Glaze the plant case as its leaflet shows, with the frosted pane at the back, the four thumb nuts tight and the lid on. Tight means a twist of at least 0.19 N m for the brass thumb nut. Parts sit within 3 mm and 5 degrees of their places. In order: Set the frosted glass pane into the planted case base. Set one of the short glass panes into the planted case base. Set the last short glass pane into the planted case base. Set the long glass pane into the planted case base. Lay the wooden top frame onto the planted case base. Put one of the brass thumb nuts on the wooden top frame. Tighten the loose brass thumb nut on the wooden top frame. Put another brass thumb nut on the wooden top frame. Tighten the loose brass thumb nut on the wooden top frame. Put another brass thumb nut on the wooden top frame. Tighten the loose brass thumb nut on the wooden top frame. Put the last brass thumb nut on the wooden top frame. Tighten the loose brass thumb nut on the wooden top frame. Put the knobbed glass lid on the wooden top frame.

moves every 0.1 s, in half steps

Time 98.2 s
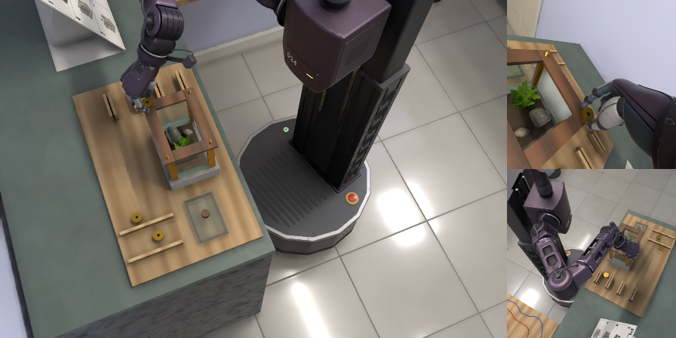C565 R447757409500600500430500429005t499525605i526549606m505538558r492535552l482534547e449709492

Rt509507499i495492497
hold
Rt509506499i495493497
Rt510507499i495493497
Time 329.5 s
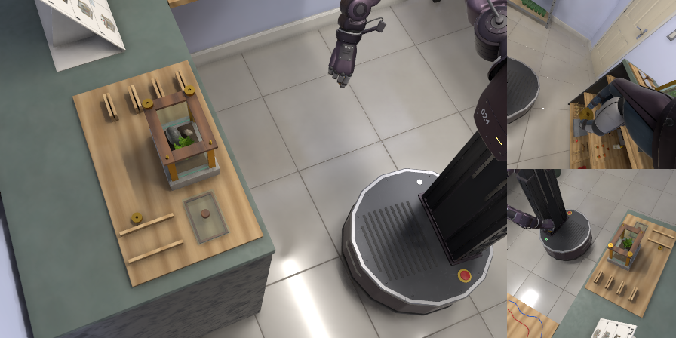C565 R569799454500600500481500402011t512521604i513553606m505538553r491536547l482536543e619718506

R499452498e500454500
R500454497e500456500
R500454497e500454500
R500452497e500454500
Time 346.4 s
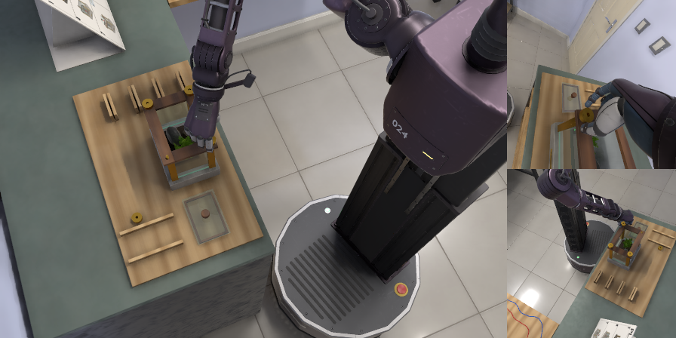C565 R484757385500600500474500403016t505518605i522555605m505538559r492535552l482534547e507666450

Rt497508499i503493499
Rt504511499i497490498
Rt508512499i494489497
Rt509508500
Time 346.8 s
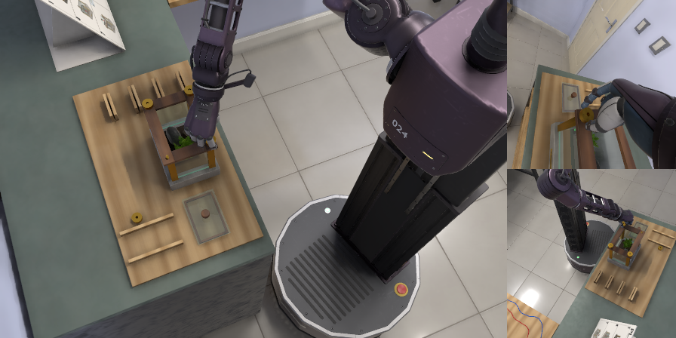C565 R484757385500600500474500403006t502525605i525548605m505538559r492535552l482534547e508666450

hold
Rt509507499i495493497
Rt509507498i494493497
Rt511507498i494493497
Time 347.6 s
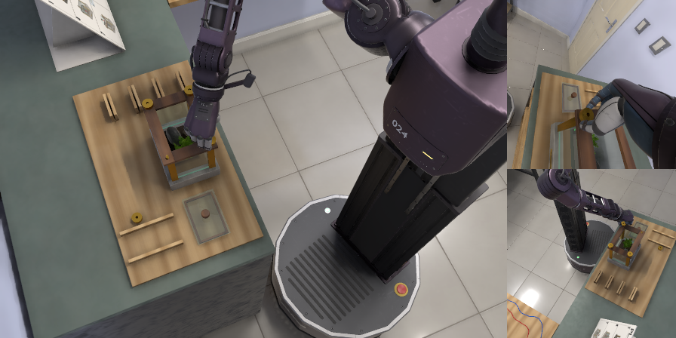C565 R484757385500600500475500403012t512520605i515552605m505538559r492535552l482534547e507666450

Rt504500500i498501500
Rt503497500i498504500
Rt502496500i499505500
Rt497497500i502504500
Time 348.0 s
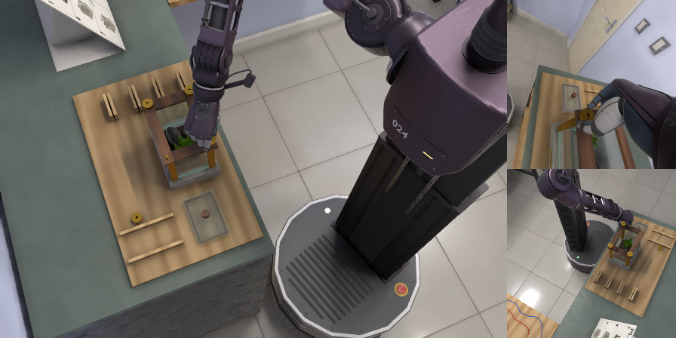C565 R484757385500600500475500403017t515517605i513556605m505538559r492535552l482534547e507666450

Rt491499500i508501500
Rt487503500i513497500
Rt487506500i512494500
Rt494507500i506493500
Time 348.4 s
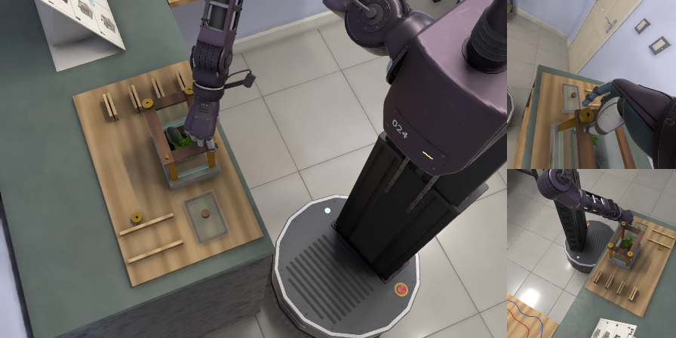C565 R484757385500600500474500403015t502519605i525554605m505538559r492535552l482534547e507666450

Rt502510499i499491498
Rt507512499i494489497
Rt509508499i494491497
hold
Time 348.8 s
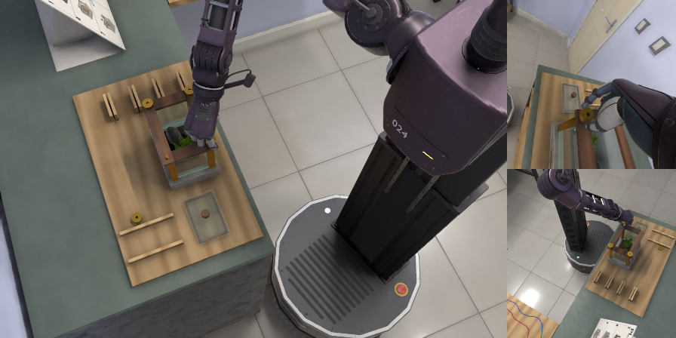C565 R484757385500600500474500403006t503524605i524548605m505538559r492535552l482534547e508666450

Rt508507499i495493497
Rt509507498i495493497
Rt510507498i494493497
Rt511508498
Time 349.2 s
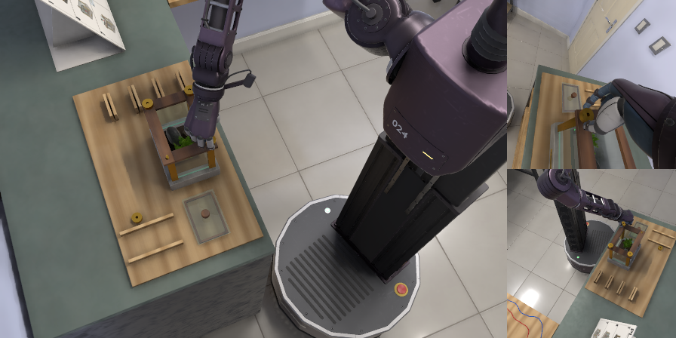C565 R484757385500600500475500403009t506522605i520550605m505538559r492535552l482534547e507666450

Rt511509498i495493497
Ri496492497
Rt509511497
Rt505501500i497501500
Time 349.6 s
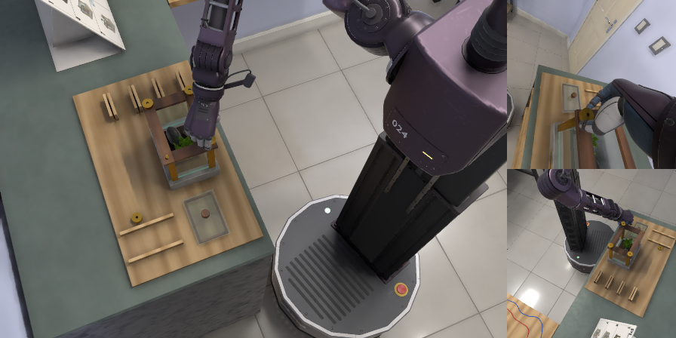C565 R484757385500600500475500403012t513520605i514552605m505538559r492535552l482534547e507666450

Rt503498500i498503500
Rt502496500i498505500
Rt499497500i500504500
Rt494498500i506502500
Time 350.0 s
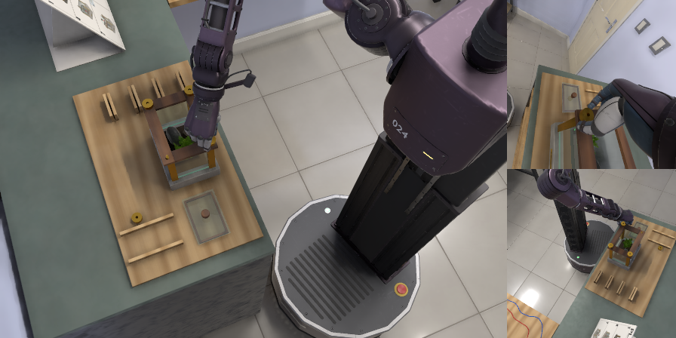C565 R484757385500600500474500403018t514516605i513556605m505538559r492535552l482534547e507666450

Rt488502500i511498500
Rt486505500i513495500
Rt491507499i509494499
Rt499509499i502492499
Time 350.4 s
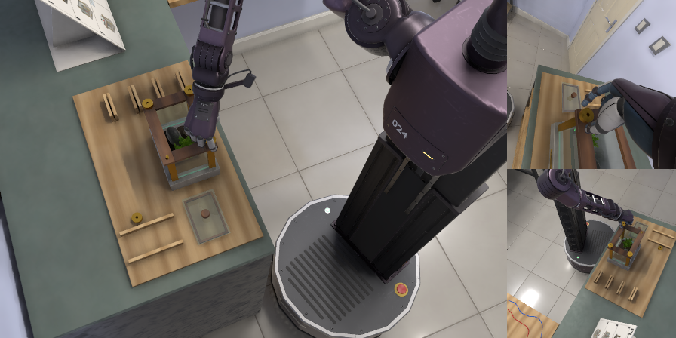C565 R484757385500600500474500403010t500521605i527551605m505538559r492535552l482534547e508666450

Rt506511499i496490498
Rt508511499i494489497
Rt509507500i495493498
Ri495493497
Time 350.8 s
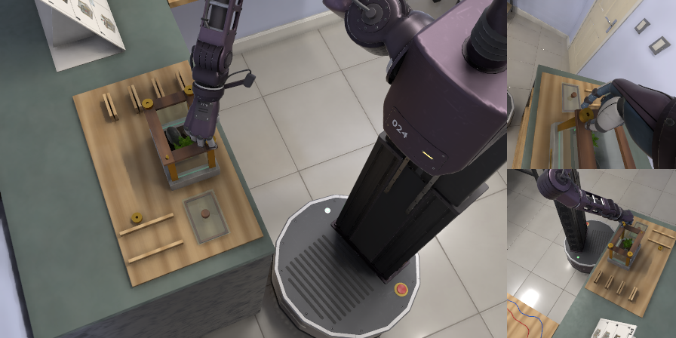C565 R484757385500600500474500403006t503524605i524547605m505538559r492535552l482534547e507666450

Rt509507499i494493497
Rt509507498i494494497
Rt510508498i494493497
Rt511509498i495493497
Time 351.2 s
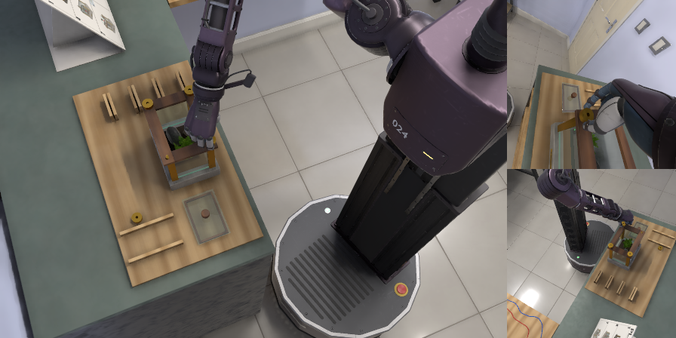C565 R484757385500600500475500403010t506522605i519550605m505538559r492535552l482534547e507666450

Ri495492497
Rt510511497
hold
Rt504499499i499502500
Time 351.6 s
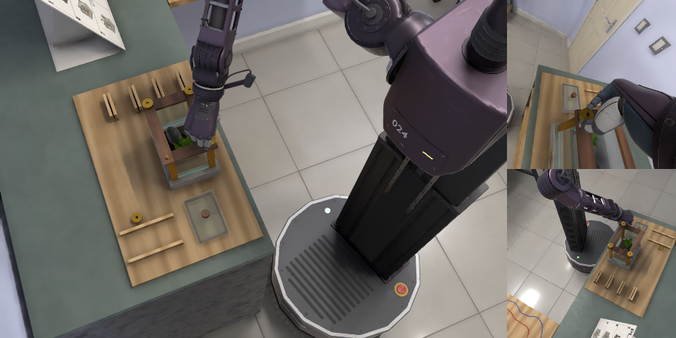C565 R484757385500600500475500403012t514520605i513552605m505538559r492535552l482534547e507666450

Rt502496500i499505500
hold
Rt496497500i503503500
Rt490500500i509500500
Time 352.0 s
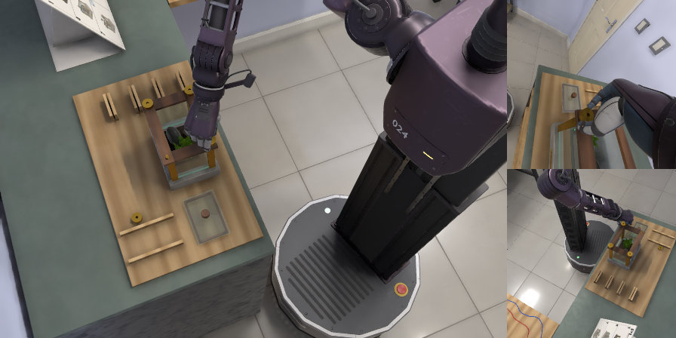C565 R484757385500600500474500403018t513516605i515556605m505538559r492535552l482534547e507666450

Rt486504500i513497500
Rt488506500i511495500
Rt495508499i504493499
Rt503510499i497490498
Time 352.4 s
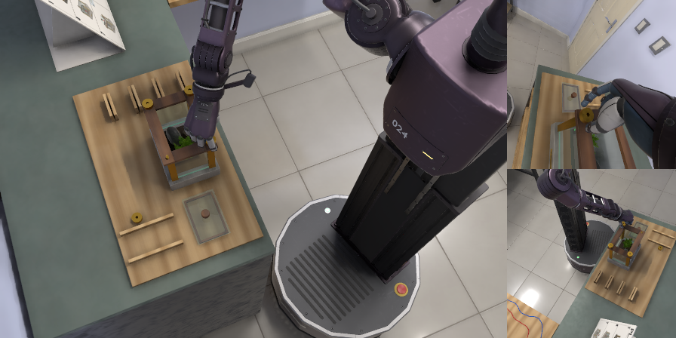C565 R484757385500600500474500403008t500523605i526550605m505538559r492535552l482534547e507666450

Rt508512499i494488497
Rt509508500i495492498
hold
Rt509507499i495493497
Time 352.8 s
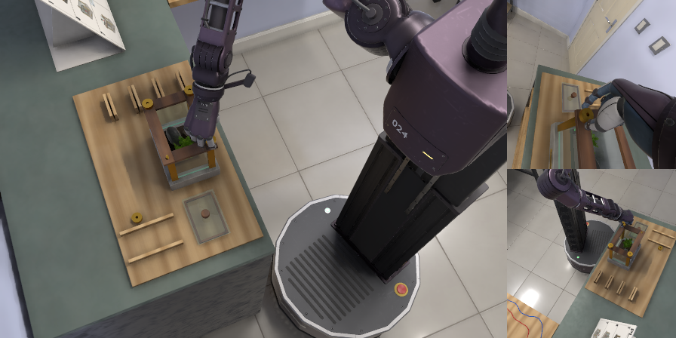C565 R484757385500600500474500403006t503524605i523548605m505538559r492535552l482534547e508666450

Ri495493497
Rt510507498i494493497
Rt511508498
Rt511509497i495492496
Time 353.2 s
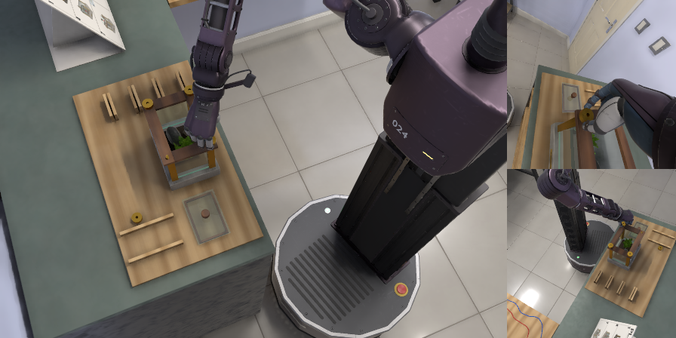C565 R484757385500600500475500403010t507521605i518550605m505538559r492535552l482534547e507666450

Rt510510497i496492496
Rt509511497i497491497
Rt505500500i498501500
Rt503498500i499504500
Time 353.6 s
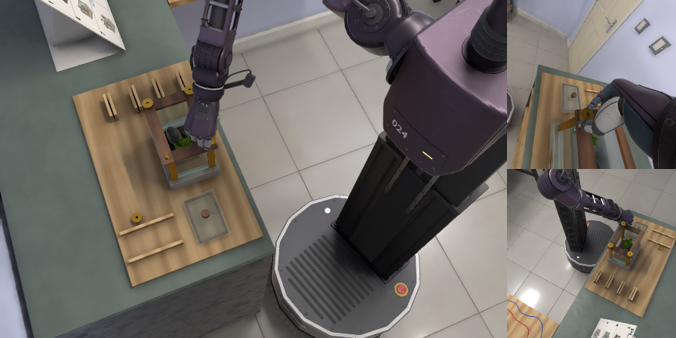C565 R484757385500600500475500403013t514519605i513553605m505538559r492535552l482534547e507666450

Rt502496500i499505500
Rt498497500i501504500
Rt493499500i507501500
Rt487502500i512497500
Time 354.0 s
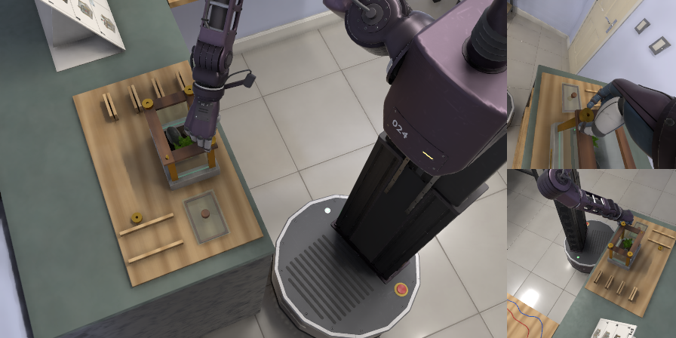C565 R484757385500600500474500403018t510516605i517556605m505538559r492535552l482534547e507666450

Rt487505500i513495500
Rt492507500i507494500
Rt500509500i500492499
Rt506511499i495489497
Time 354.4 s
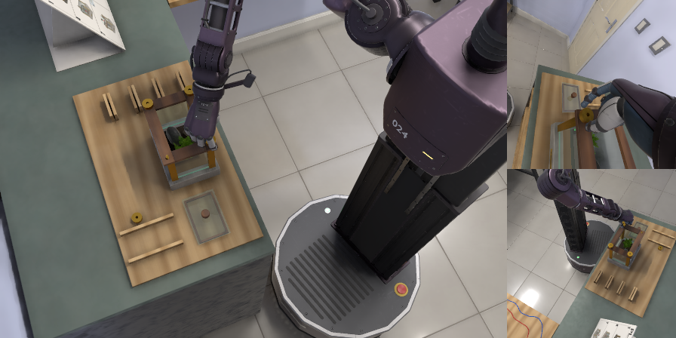C565 R484757385500600500474500403008t501523605i526550605m505538559r492535552l482534547e507666450

Rt508511499i494489497
Rt508507499i495493497
Rt509507499
Ri495493497
Rt510507498i495493497
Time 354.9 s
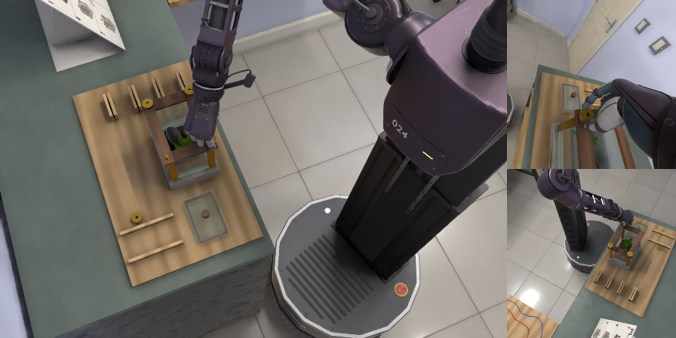C565 R484757385500600500474500403007t504524605i523548605m505538559r492535552l482534547e507666450

Rt510508498i494493497
Rt511509498i494493497
Rt510510498i495492497
Rt509511497
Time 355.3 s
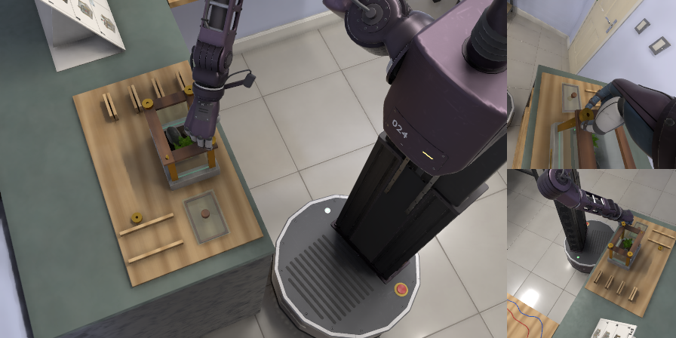C565 R484757385500600500475500403011t509521605i516551605m505538559r492535552l482534547e507666450

Rt508512497
Rt504499499i498502500
Rt503496500i498505500
Rt500496500i499505500
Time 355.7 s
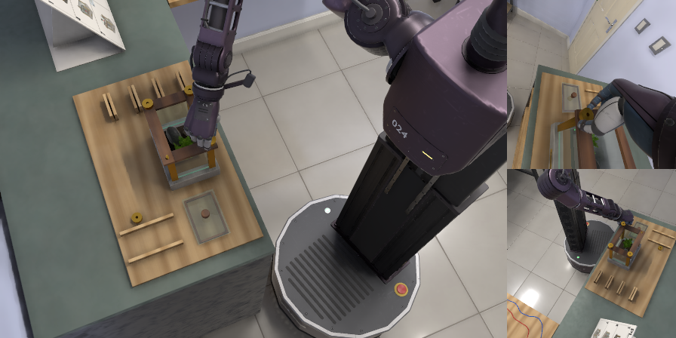C565 R484757385500600500475500403014t514519605i513553605m505538559r492535552l482534547e507666450

Rt495498500i505503500
Rt489501500i510500500
Rt486505500i513496500
Rt490506500i510494500
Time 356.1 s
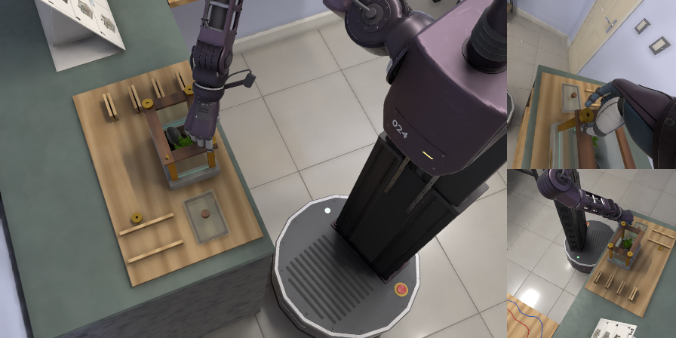C565 R484757385500600500474500403016t505518605i522555605m505538559r492535552l482534547e507666450

Rt497508500i503492499
Rt504510499i496490498
Rt507511499i493489497
Rt509508499
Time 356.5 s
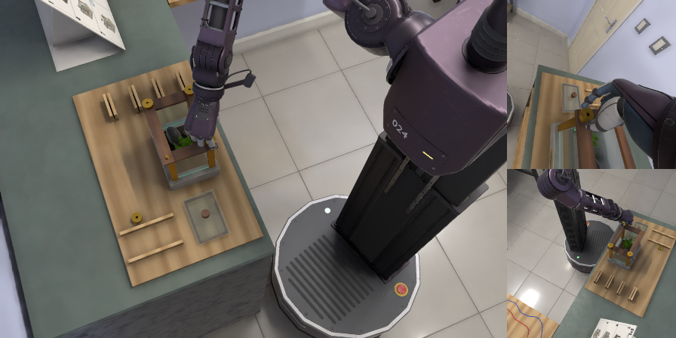C565 R484757385500600500474500403005t502525605i524548605m505538559r492535552l482534547e508666450

Ri496493497
Rt509507499i496493497
Rt509507499i495493497
Rt510508498i494493497
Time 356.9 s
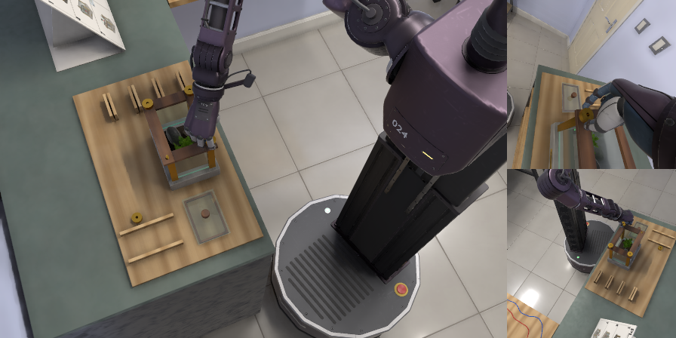C565 R484757385500600500474500403008t504523605i522549605m505538559r492535552l482534547e507666450

Rt511508498
Ri495492496
Rt510511497
Ri498491497
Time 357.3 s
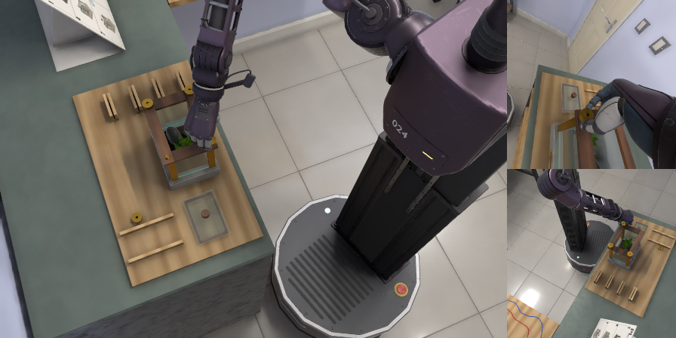C565 R484757385500600500475500403012t511520605i515551605m505538559r492535552l482534547e507666450

Rt504500499i498501500
Rt503497499i499504500
Rt502496500i499505500
Rt497497500i502504500
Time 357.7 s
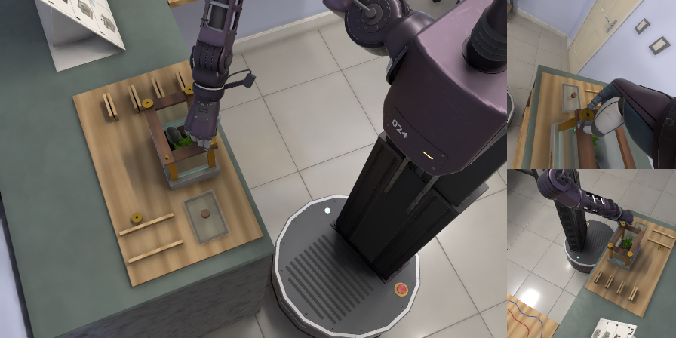C565 R484757385500600500475500403016t515518604i513555605m505538559r492535552l482534547e507666450

Rt491499500i508501500
Rt486503500i512497500
Rt487506500i512495500
Rt494507500i506493500
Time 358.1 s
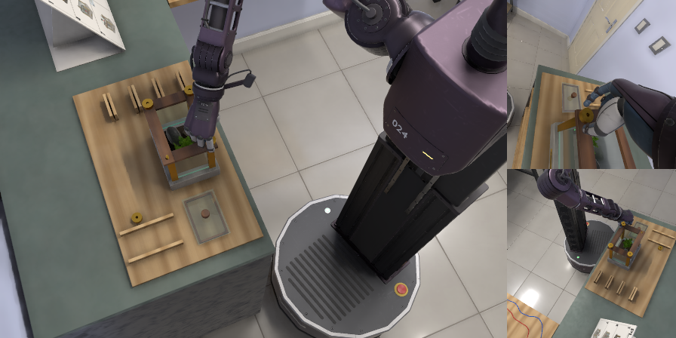C565 R484757385500600500474500403015t502519605i524554605m505538559r492535552l482534547e507666450

Rt502510500i499491499
Rt507511499i494489497
Rt509508499i494491497
hold
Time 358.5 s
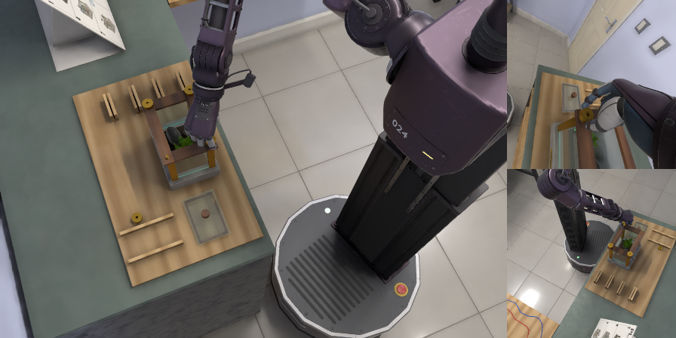C565 R484757385500600500474500403005t502525605i524548605m505538559r492535552l482534547e507666450

Rt509507499i496493497
Rt509507499i495493497
Rt510507498i495493497
Rt510508498i494493497
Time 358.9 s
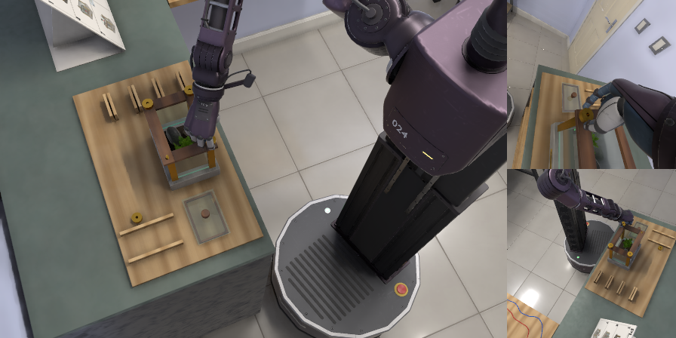C565 R484757385500600500475500403008t505522605i521549605m505538559r492535552l482534547e507666450

Rt511509498i495492497
Ri495492497
Rt509511497
Rt505501500i498501500
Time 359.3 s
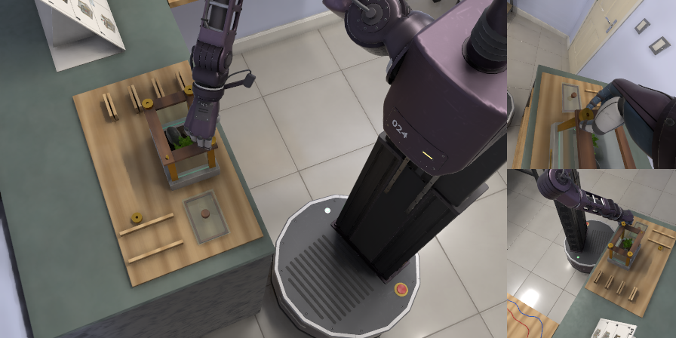C565 R484757385500600500475500403012t512520605i514551605m505538559r492535552l482534547e507666450

Rt503498499i499503500
Rt502496500i499505500
Rt499497500i500504500
Rt494498500i506502500
